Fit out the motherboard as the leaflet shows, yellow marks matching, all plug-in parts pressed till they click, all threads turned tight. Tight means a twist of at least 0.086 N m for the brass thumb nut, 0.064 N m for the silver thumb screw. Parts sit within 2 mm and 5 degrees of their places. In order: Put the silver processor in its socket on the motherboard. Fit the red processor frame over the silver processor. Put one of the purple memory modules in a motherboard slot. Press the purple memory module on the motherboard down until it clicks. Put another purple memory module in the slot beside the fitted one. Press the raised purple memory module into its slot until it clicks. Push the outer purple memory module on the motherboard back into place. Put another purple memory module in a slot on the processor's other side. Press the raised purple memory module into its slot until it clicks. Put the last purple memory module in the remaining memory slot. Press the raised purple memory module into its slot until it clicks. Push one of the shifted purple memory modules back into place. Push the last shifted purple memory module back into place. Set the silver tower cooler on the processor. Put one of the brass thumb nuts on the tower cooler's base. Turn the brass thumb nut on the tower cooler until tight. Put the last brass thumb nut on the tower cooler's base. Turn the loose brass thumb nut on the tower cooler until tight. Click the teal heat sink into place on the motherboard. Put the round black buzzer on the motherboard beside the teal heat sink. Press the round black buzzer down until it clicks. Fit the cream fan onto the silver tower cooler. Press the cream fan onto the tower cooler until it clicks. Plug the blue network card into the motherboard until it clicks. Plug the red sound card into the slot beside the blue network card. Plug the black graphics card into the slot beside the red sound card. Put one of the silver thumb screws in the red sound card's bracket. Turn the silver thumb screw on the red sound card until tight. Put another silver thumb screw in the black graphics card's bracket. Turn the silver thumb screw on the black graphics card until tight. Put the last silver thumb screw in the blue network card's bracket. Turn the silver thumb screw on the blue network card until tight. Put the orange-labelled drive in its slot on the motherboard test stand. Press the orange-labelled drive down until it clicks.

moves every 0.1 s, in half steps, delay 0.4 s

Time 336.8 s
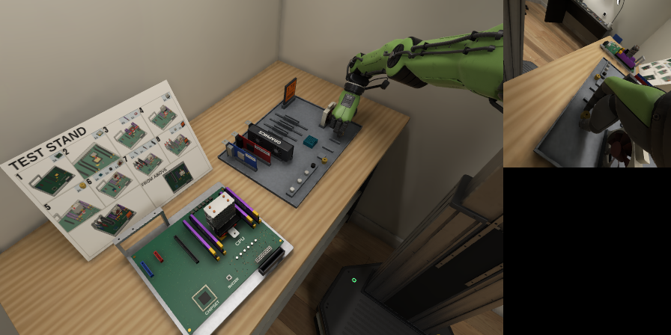C551 R574679434500600501446500416007t515531625i515562626m506544574r490540566e587592398

Rm500500497r500500497
Rt501514496m500500497r500500497
Rm500500497
Rm500500497r500500497
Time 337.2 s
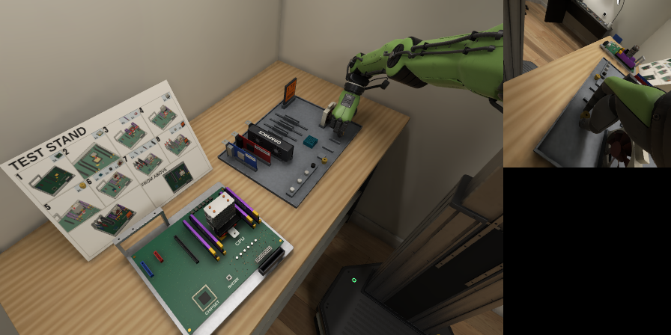C551 R574679434500600501446500416005t515532624i516560626m506544573r490540564e587592398

hold
R500490500m500500497r500501497e500490500
R500476500e500476500
R500464498e500466500
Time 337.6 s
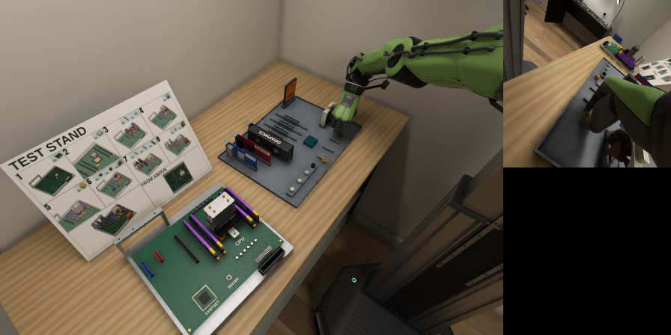C551 R574679434500600501446500416005t515532624i516559625m506544569r490540561e587592398

R500468498m500500497r500501498e500468500
R500480498e500480500
hold
Rm500500499r500501500
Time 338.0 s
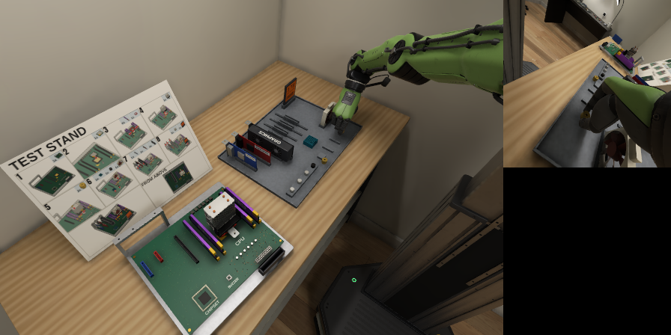C551 R574676435500600501446501416005t515532624i516559625m506545566r490541558e587589398

hold
hold
R467482484488500495500
R430464467476500491500
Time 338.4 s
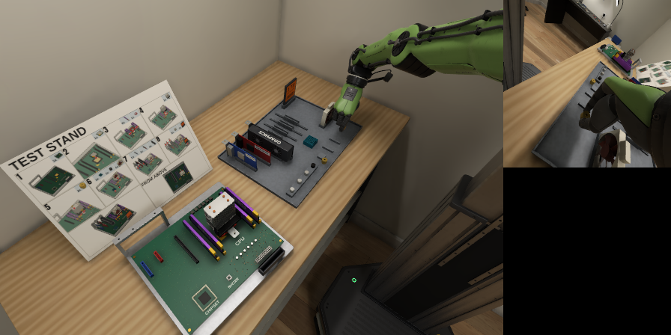C551 R574673434500600501446501416005t515532624i516559625m506545563r490542556e587584398

R412458460473498487500
R414458456475498485500
R418458454477496485500
R418458452479496485500
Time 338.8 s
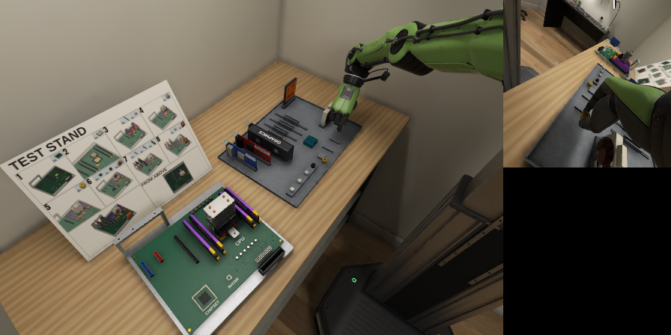C551 R570670432502600495446497416005t515532624i516559625m506545563r490543556e585584399

R416460450481496485500
R416464450485494485500
R414466450489494485500
R414468452491494488500
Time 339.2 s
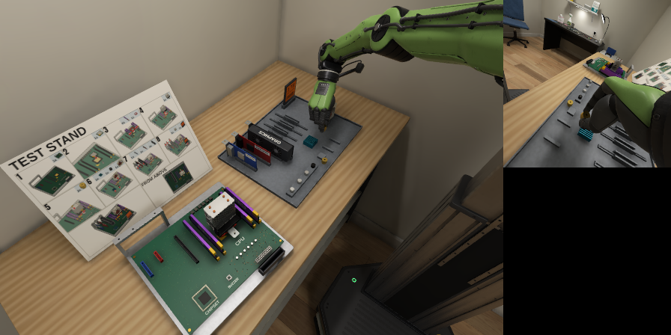C551 R552661422513597478447488416005t515532624i516559625m506545563r490543556e574577401

R414472450494494490500
R412474450498494492500
R410476450500496494500
R410478450502498496500
